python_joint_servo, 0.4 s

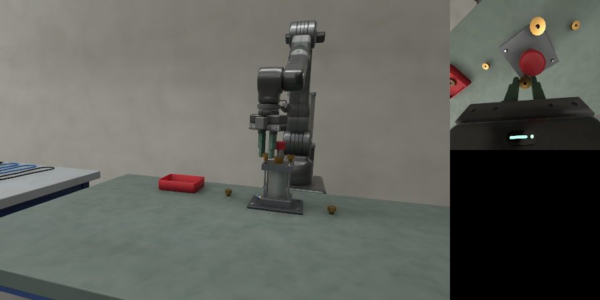R joints 2 19 97 0 64 -155, 455 -80 173, 0 0 -100, 46 89 0, 24. Torso joints 446. Base. Camera 1302 32 300, -95 -28 -14, -28 96 3
arm.servo_j([0.038, 0.334, 1.688, 0.001, 1.117, -2.701])
arm.gripper.move(0.024)
torso.move(0.446)
base.move(0.000, 0.000, 0.000)

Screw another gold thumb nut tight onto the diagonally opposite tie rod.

arm.servo_j([0.039, 0.343, 1.699, 0.001, 1.096, -2.701])
arm.gripper.move(0.000)
